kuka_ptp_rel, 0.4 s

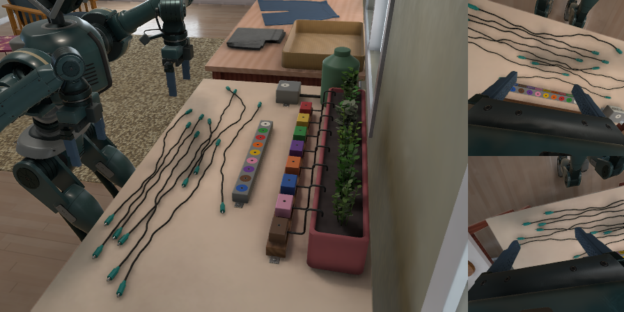R joints 52 87 -22 125 -73 115 -140, 297 -379 246, 0 0 -100, 0 100 0, 110. L joints 116 5 -93 82 -64 93 -103, 414 -49 276, 0 0 -100, 0 100 0, 110. Torso joints 326. Base. Camera 846 -1152 780, -21 81 -54, 97 23 -3

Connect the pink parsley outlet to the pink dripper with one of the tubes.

R: PTP_REL {A1 3.74, A2 -3.66, A3 -6.20, A4 -2.83, A5 -1.08, A6 -1.39, A7 4.96}
